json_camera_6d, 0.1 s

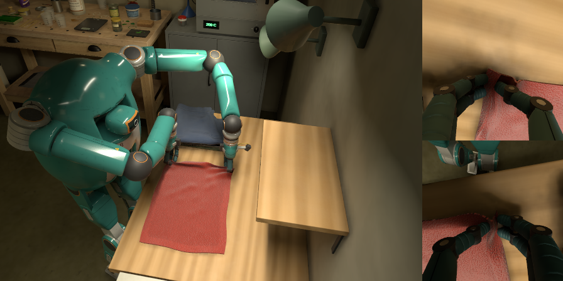R -173 89 1351, -2 77 64, 27 -61 74, 10, tips 0 -12 142, 12 15 145, -12 14 145. L 74 119 1329, -3 77 64, -1 64 -77, 9, tips 0 11 141, 12 -14 144, -12 -16 144. Base. Camera 1783, 3 -75 -66
{"right": {"position": [-0.173, 0.089, 1.351], "rotation": [-0.962, -0.190, 0.196, 0.272, -0.613, 0.742], "gripper": 0.010, "thumb": [0.000, -0.012, 0.142], "index": [0.012, 0.015, 0.145], "middle": [-0.012, 0.014, 0.145]}, "left": {"position": [0.074, 0.119, 1.329], "rotation": [1.000, 0.025, 0.010, -0.008, 0.638, -0.770], "gripper": 0.009, "thumb": [0.000, 0.011, 0.141], "index": [0.012, -0.014, 0.144], "middle": [-0.012, -0.016, 0.144]}, "base": [0.000, 0.000, 0.000]}

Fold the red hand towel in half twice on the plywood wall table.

{"right": {"position": [-0.174, 0.096, 1.352], "rotation": [-0.962, -0.191, 0.196, 0.273, -0.610, 0.744], "gripper": 0.000, "thumb": [0.000, 0.006, 0.134], "index": [0.012, -0.001, 0.139], "middle": [-0.012, -0.002, 0.139]}, "left": {"position": [0.074, 0.124, 1.332], "rotation": [1.000, 0.028, 0.011, -0.009, 0.640, -0.769], "gripper": 0.000, "thumb": [0.000, -0.008, 0.132], "index": [0.012, 0.003, 0.137], "middle": [-0.012, 0.003, 0.137]}, "base": [0.000, 0.000, 0.000]}
